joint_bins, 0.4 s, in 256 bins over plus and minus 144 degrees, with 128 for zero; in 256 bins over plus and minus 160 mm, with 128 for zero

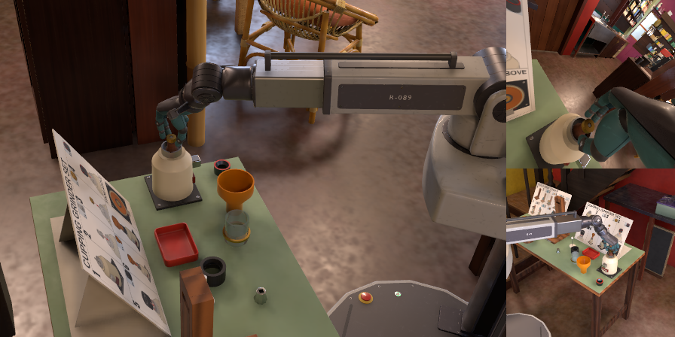R joints -14 85 126 -27 -59 51, 739 108 172, -1 2 -100, 88 -47 -2, 33, tips 15 24 122, 24 71 123, 6 71 123, -9 31 78, -19 32 70. Torso joints 708. Camera 228 1256 1132, 19 -74 -64, -95 -30 6

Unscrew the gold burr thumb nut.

125 129 188 122 103 165 68 128 131 128 128 124 128 128 125 128 128 128 128 128 128 128 128
